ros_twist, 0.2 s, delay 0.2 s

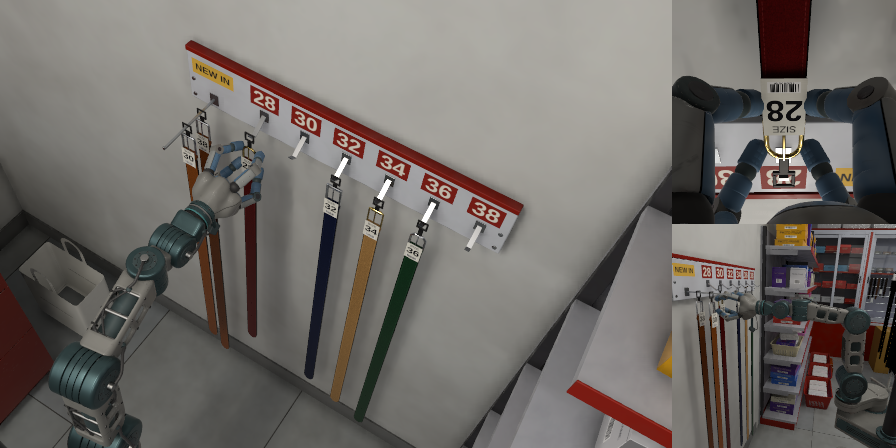R 599 471 1271, 86 51 0, -36 61 71, 49, tips 0 -33 155, 33 0 156, 0 35 157, -35 0 157. Base. Camera 201 -415 2443, 34 46 -82, 87 -49 9

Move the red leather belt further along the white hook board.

twist: {linear: {x: 0.018, y: 0.009, z: -0.029}, angular: {x: 0.00, y: 0.00, z: 0.00}}
gripper: {position: 0.034}
thumb: {thumb_x: 0.000, thumb_y: 0.000, thumb_z: 0.000}
index: {index_x: 0.000, index_y: 0.000, index_z: 0.000}
middle: {middle_x: 0.000, middle_y: 0.000, middle_z: 0.000}
ring: {ring_x: 0.000, ring_y: 0.000, ring_z: 0.000}
cmd_vel: {linear: {x: 0.000, y: 0.000}, angular: {z: 0.00}}
